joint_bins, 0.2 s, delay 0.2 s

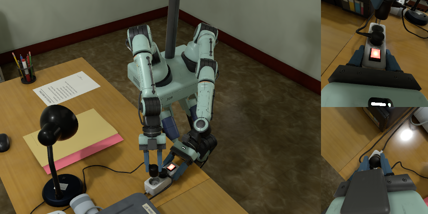R joints 17 26 -11 82 -20 28 16, 465 -490 115, 40 -25 -88, -54 -84 0, 34. L joints -39 92 -11 31 69 30 84, 444 -408 25, 19 -86 -47, -98 -22 0, 58. Torso joints 276. Camera 1311 -986 1105, -68 43 -59, 55 83 -3

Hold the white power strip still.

107 126 92 147 110 97 162 0 127 125 127 130 127 129 129 227 128
